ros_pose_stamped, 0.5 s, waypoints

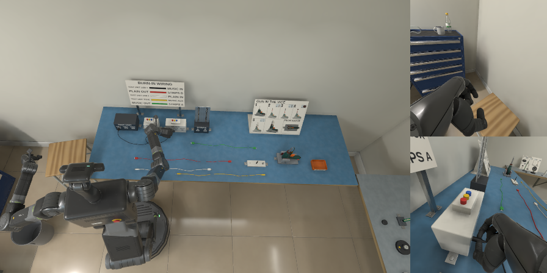R 597 -380 32, 42 -13 -90, -28 -96 1, 0, tips 15 36 106, 19 55 109, 7 46 63, -10 43 56, -22 42 51. L 456 521 171, 61 -19 -77, -30 -95 0, 14, tips 17 -27 107, 17 -68 108, 6 -43 74, -10 -40 66, -21 -39 60. Base. Camera -399 -407 1710, 47 -13 -87, -17 -98 5
right_pose: {position: {x: 0.5973, y: -0.3803, z: 0.0322}, orientation: {x: 0.964, y: -0.136, z: 0.224, w: 0.036}}
right_gripper: {position: 0.0000}
right_thumb: {thumb_x: 0.0155, thumb_y: 0.0359, thumb_z: 0.1058}
right_index: {index_x: 0.0190, index_y: 0.0553, index_z: 0.1087}
right_middle: {middle_x: 0.0065, middle_y: 0.0455, middle_z: 0.0626}
right_ring: {ring_x: -0.0102, ring_y: 0.0430, ring_z: 0.0559}
right_little: {little_x: -0.0219, little_y: 0.0421, little_z: 0.0511}
left_pose: {position: {x: 0.4561, y: 0.5210, z: 0.1707}, orientation: {x: 0.929, y: -0.143, z: 0.337, w: 0.052}}
left_gripper: {position: 0.0136}
left_thumb: {thumb_x: 0.0168, thumb_y: -0.0269, thumb_z: 0.1068}
left_index: {index_x: 0.0171, index_y: -0.0675, index_z: 0.1080}
left_middle: {middle_x: 0.0063, middle_y: -0.0435, middle_z: 0.0738}
left_ring: {ring_x: -0.0099, ring_y: -0.0401, ring_z: 0.0659}
left_little: {little_x: -0.0214, little_y: -0.0388, little_z: 0.0597}
base: {forward: 0.0000, left: 0.0000, turn_left: 0.000}

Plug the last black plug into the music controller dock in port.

right_pose: {position: {x: 0.5948, y: -0.3801, z: 0.0323}, orientation: {x: 0.966, y: -0.121, z: 0.225, w: 0.034}}
right_thumb: {thumb_x: 0.0209, thumb_y: 0.0496, thumb_z: 0.0988}
right_index: {index_x: 0.0220, index_y: 0.0410, index_z: 0.0988}
right_middle: {middle_x: 0.0065, middle_y: 0.0456, middle_z: 0.0625}
right_ring: {ring_x: -0.0103, ring_y: 0.0436, ring_z: 0.0552}
right_little: {little_x: -0.0219, little_y: 0.0421, little_z: 0.0501}
left_pose: {position: {x: 0.4573, y: 0.5207, z: 0.1703}, orientation: {x: 0.929, y: -0.143, z: 0.338, w: 0.052}}
left_thumb: {thumb_x: 0.0167, thumb_y: -0.0264, thumb_z: 0.1068}
left_index: {index_x: 0.0171, index_y: -0.0676, index_z: 0.1079}
left_middle: {middle_x: 0.0063, middle_y: -0.0439, middle_z: 0.0737}
left_little: {little_x: -0.0211, little_y: -0.0388, little_z: 0.0599}
base: {forward: 0.0002, left: -0.0001, turn_left: 0.000}
